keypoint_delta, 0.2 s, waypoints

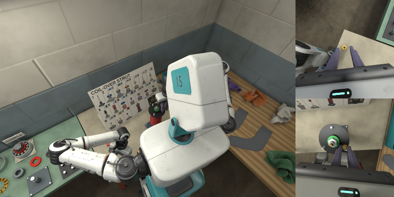R 126 830 544, 1 100 -1, 92 0 40, 18. L -166 1015 247, -18 90 -39, -90 0 43, 38. Base. Camera 1856, 2 80 61, 100 -2 0

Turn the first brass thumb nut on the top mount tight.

R496500500506500515494500485 L500500500 B500500500
